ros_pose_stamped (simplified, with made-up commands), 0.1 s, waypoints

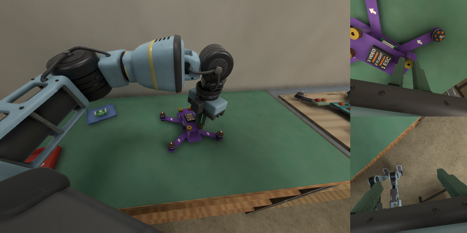R 365 -339 206, 0 0 -100, 0 -100 0, 110. L 515 33 78, -1 0 -100, -59 -81 1, 17. Base. Head 19 44. Camera 217 27 384, 68 24 -69, 33 -95 0
right_pose: {position: {x: 0.3654, y: -0.3390, z: 0.2058}, orientation: {x: 1.000, y: 0.000, z: 0.000, w: 0.000}}
right_gripper: {position: 0.1100}
left_pose: {position: {x: 0.5153, y: 0.0328, z: 0.0775}, orientation: {x: 0.950, y: -0.312, z: -0.004, w: 0.002}}
left_gripper: {position: 0.0169}
base: {forward: 0.0000, left: 0.0000, turn_left: 0.000}
head: {pan: 0.332, tilt: 0.761}

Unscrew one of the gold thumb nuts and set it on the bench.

left_pose: {position: {x: 0.5150, y: 0.0327, z: 0.0767}, orientation: {x: 0.989, y: 0.145, z: -0.002, w: 0.002}}
left_gripper: {position: 0.0131}
base: {forward: -0.0002, left: -0.0001, turn_left: 0.000}
head: {pan: 0.320, tilt: 0.761}
